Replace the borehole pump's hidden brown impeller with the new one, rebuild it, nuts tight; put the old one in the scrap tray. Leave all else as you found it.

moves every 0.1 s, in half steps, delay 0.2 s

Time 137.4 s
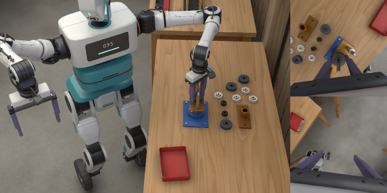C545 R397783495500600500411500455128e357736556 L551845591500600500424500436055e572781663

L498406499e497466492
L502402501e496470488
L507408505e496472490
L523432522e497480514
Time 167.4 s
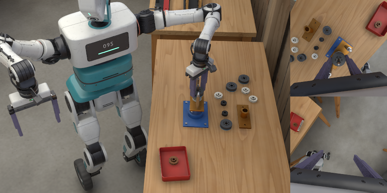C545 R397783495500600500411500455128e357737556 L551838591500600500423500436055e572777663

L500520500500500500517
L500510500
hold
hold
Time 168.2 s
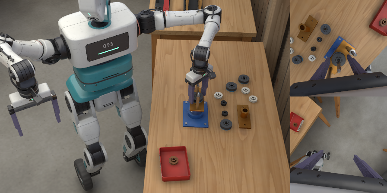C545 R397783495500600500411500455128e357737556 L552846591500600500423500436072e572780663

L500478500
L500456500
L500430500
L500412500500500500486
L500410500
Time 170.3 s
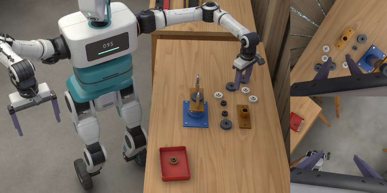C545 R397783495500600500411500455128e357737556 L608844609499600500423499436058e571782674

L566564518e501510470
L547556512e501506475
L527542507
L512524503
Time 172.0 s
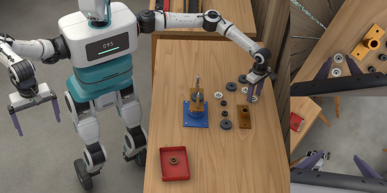C545 R397783495500600500411500455128e357736556 L625871614500600500423500436058e572789665

hold
L500500500500500500478
hold
hold
hold
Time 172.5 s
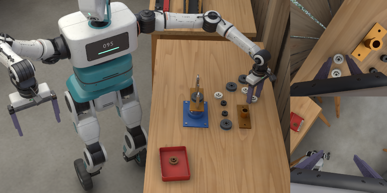C545 R397783495500600500411500455128e357736556 L626872614500600500423500436058e572789665

hold
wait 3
L498482499
L494464498
L479446494
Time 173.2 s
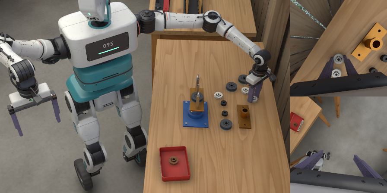C545 R397783495500600500411500455128e357736556 L625872614500600500423500436040e572789665

L459436488
L443432482
L431434479
L425436477501502503500
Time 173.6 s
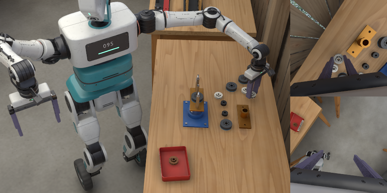C545 R397783495500600500411500455128e357736556 L621862612501600500423500436040e572786669

L422438475
L422440475
L420442475
L418444474499502502500
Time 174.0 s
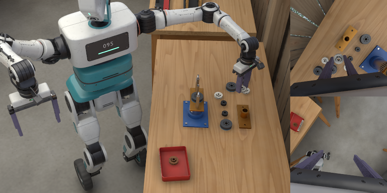C545 R397783495500600500411500455128e357736556 L605847607501600500423500436040e571783675

L418446474e500482489
L418446474
L416446473
L414450472502502501500
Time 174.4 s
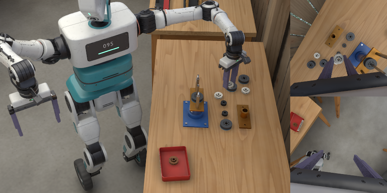C545 R397783495500600500411500455128e357737556 L587835602501600499422500437040e571780675

L414452472
L412456472
L414462472499502502500
L429480478e497478469
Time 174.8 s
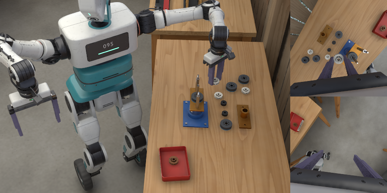C545 R397783495500600500411500455128e357737556 L568823596501600500422501438040e571776668

L446498483
L471518491
L491532496
L500534500
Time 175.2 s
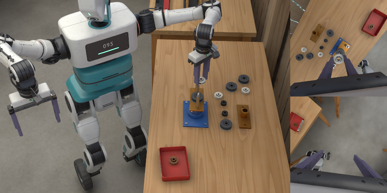C545 R396783495500600500411500455128e357737556 L553818591501600500421501438040e571772661

L500528500
L500514500
hold
hold
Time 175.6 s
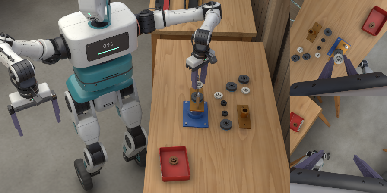C545 R397783495500600500411500455128e357737556 L551825591500600500421500438040e571774661

L500516500
L500530500
L500542500
L500548500
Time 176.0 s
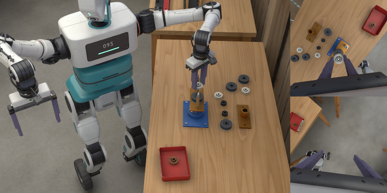C545 R396783495500600500411500455128e357737556 L551827591500600500421500438040e571775662

L500546500
L500538500
L500526500
L500518500500500500518
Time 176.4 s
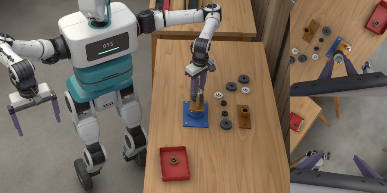C545 R397783495500600500411500455128e357737556 L551836591500600500421500438040e572778662

hold
L500502500
hold
hold
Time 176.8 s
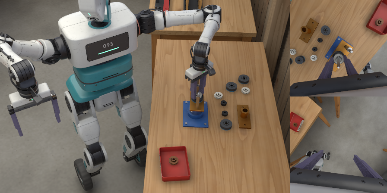C545 R397783495500600500411500455128e357737556 L551841591500600500421500438040e572779663

hold
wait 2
L500478500
L500452500
L500428500
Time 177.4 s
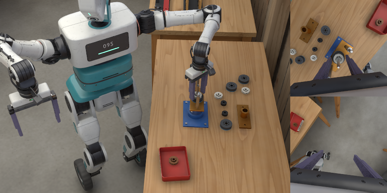C545 R397783495500600500411500455128e357737556 L551841591500600500421500438058e572779663

L500416500500500500514e497470492
L507430505e496472499
L519454516
L543482539
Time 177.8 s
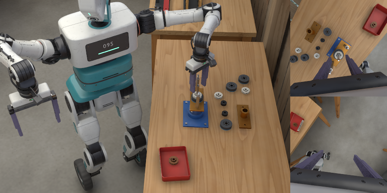C545 R397783495500600500411500455128e357736556 L551826591500600499421500438058e571775662

L566502556
L577516565
L579524568502498501500
L579530568
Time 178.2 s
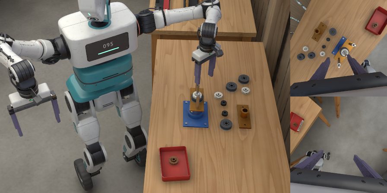C545 R396783495500600500411500455128e357737556 L560821598500600499421500438072e571775670

L579534566
L579536566
L577538567501498498500
L575542566
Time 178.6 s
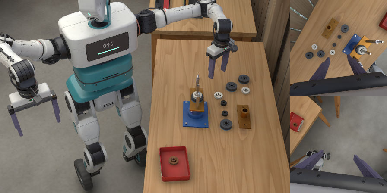C545 R397783495500600500411500455128e357737556 L578827613499600500422500438072e569781684

L576544564
L576546564501498498500
L574548562
L573550561
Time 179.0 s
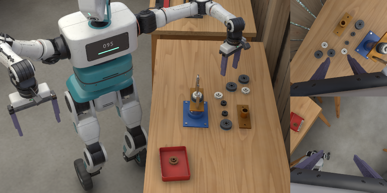C545 R397783495500600500411500455128e357737556 L595836628500600500422500437072e565785695

L569554560
L566562556501498498500
L560566550
L541560533
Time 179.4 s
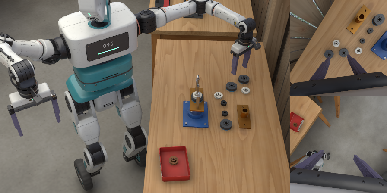C545 R397783495500600500411500455128e357737556 L610848641500600500423500436072e563786699

L521546517
L509526506
hold
L500500500
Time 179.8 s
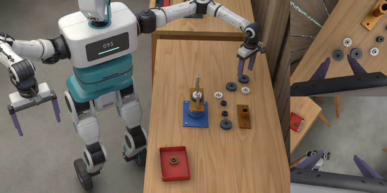C545 R397783495500600500411500455128e357737556 L620860649500600500423500436072e563786698

hold
L500500500
L500510500
L500524500
L500536500
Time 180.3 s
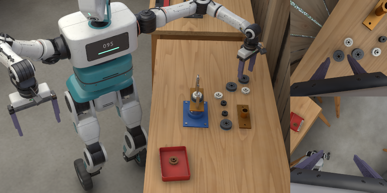C545 R397783495500600500411500455128e357737556 L620862650500600500423500436072e563786698

L500542500
L500536500
L500524500
L498512499
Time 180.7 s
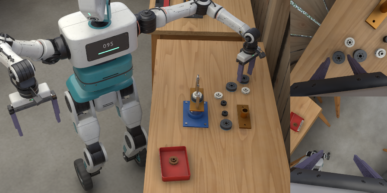C545 R397783495500600500411500455128e357737556 L620869650500600500423500436072e564787697

hold
hold
L500500500500500500460
L500500500500500500460
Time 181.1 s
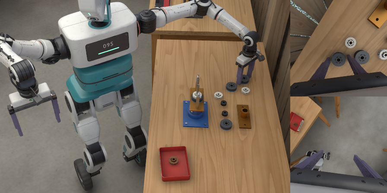C545 R397783495500600500411500455128e357737556 L620872650500600500423501436072e564787696

L500500500500500500460
hold
L500500500500500500460
L500500500500500500490
L500500500500500500490
L500500500500500500490
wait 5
L500482500
L497462497
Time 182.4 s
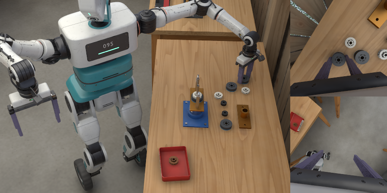C545 R397783495500600500411500455128e357737556 L620872650500600500423501436055e564787697

L481444484
L463434468
L449432456
L439432448499500502500
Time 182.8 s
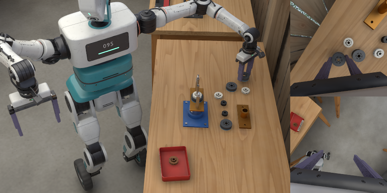C545 R397783495500600500411500455128e357737556 L618865648501600500423501436055e563786698

L436436444
L434438444
L433440441
L431442440
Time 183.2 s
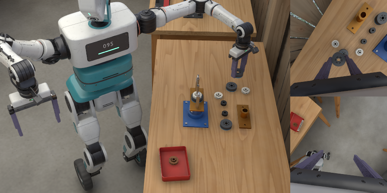C545 R397783495500600500411500455128e357737556 L606850637501600500423501436055e563786699

L431444440
L431444440
L429446440
L427448439
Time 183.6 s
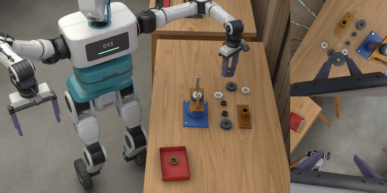C545 R397783495500600500411500455128e357737556 L591837624501600500423501436055e565785694

Re500500500 L428452437e517478442
L428454437
L426454436
L424462436
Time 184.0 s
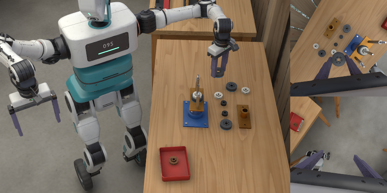C545 R397783495500600500411500455128e357737556 L575825611501600500423501436055e569782682

L426472436
L431486440
L452510457
L473530476
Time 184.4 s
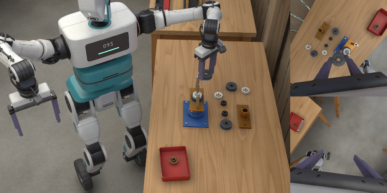C545 R397783495500600500411500455128e357736556 L559817597501600501423501436055e571776666

L490540492
L498542499
L500538500
L500532500
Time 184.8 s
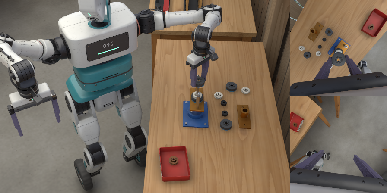C545 R397783495500600500411500455128e357736556 L551822591500600500423501436055e571777659

L500518500
hold
L500500500
hold
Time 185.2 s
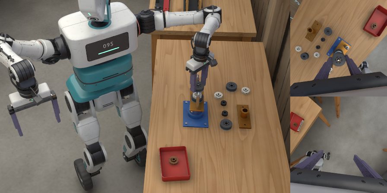C545 R397783495500600500411500455128e357737556 L551828591500600500423500436055e572779661

L500504500
L500518500
L500534500e501504509
L502544501
L500546500
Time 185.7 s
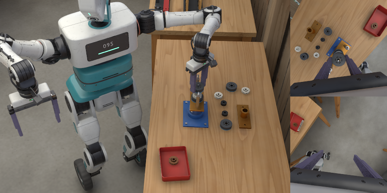C545 R397783495500600500411500455128e357737556 L551830591500600500423500436055e572780661

L498536499
L500522500500500500517
L500510500
hold
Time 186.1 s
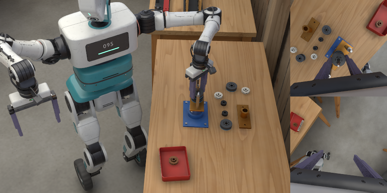C545 R397783495500600500411500455128e357737556 L551839591500600500423500436055e572782662

hold
hold
hold
hold
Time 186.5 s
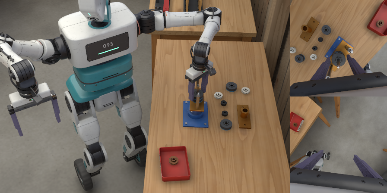C545 R397783495500600500411500455128e357737556 L551841591500600500423500436072e572782662

hold
L500478500
L500452500
L500426500
L502412501500500500486
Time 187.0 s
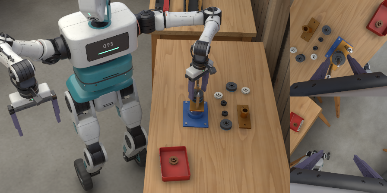C545 R397783495500600500411500455128e357737556 L551837591500600500423500436072e572782662

L512424507
L526448515
L553480530
L577508544
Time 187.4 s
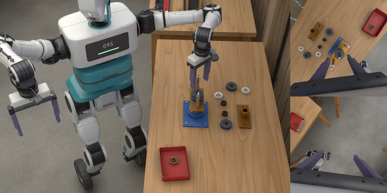C545 R396783495500600500411500455128e357737556 L553821592500600500423500436066e572777661

L588526550
L588536550
L586542549
L586548549
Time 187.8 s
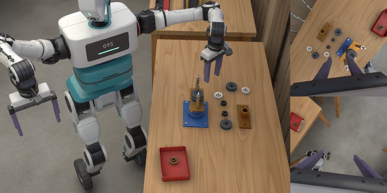C545 R397783495500600500411500455128e357737556 L570823601500600500423500436058e571779670

L584552548
L582552548
L581554545
L579556544
